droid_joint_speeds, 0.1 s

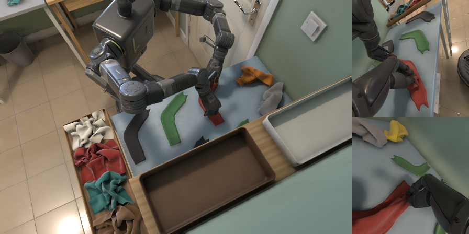R joints 120 29 -117 100 -112 73 -82, 582 -142 60, 0 0 -100, 92 -38 0, 0, tips 16 39 125, 22 52 126, 5 51 125, -12 47 122, -28 49 109. L joints 83 28 -65 94 93 -75 -28, 491 11 60, 0 0 -100, -3 100 0, 0, tips 15 -47 123, 24 -55 126, 4 -52 127, -12 -47 122, -28 -49 109. Torso joints 191. Base. Camera 668 -619 1043, -21 34 -92, 88 47 -3

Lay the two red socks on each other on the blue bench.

[-0.10, -0.08, -0.02, -0.10, -0.07, -0.06, 0.04, 1.00, 0.000, 0.000, 0.000, 0.000, 0.000, 0.000, 0.000, 0.000, 0.000, 0.000, 0.000, 0.000, 0.000, 0.000, 0.000, -0.08, 0.01, -0.01, -0.08, -0.03, 0.04, -0.13, 1.00, 0.000, 0.000, 0.000, 0.000, 0.000, 0.000, 0.000, 0.000, 0.000, 0.000, 0.000, 0.000, 0.000, 0.000, 0.000, 0.000, 0.000, 0.000, 0.00]
